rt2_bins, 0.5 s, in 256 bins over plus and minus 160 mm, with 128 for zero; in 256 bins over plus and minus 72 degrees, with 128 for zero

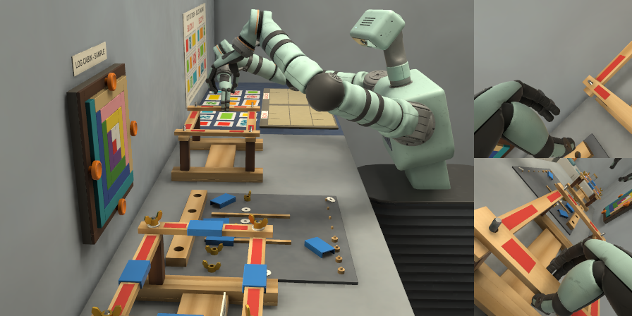R 651 -195 157, 2 1 -100, -3 100 0, 29, tips 13 18 104, 18 60 105, 3 60 105. L 619 179 302, 0 -1 -100, -100 -3 0, 35, tips 13 -16 104, 17 -63 105, 4 -63 105. Base. Camera 467 1661 625, 7 -94 -33, -100 -8 0

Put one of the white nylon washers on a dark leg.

0 128 128 137 128 128 128 146 128 127 128 128 130 128 128 129 128 128 128 128 128 128 128 145 128 128 128 128 128 128 128 128 128 128 128 128
